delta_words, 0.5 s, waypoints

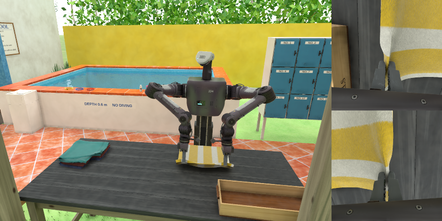R 114 792 1258, -3 98 -19, -15 -19 -97, 4. L 374 792 1216, -3 98 -19, 15 20 97, 5. Base. Camera 898, 0 34 94, 100 1 0

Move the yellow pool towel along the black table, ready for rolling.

R left 1 down 46 near 3 tipnear 10 tipleft 2 close 1 L down 46 near 3 tipnear 10 tipleft 1 close 1
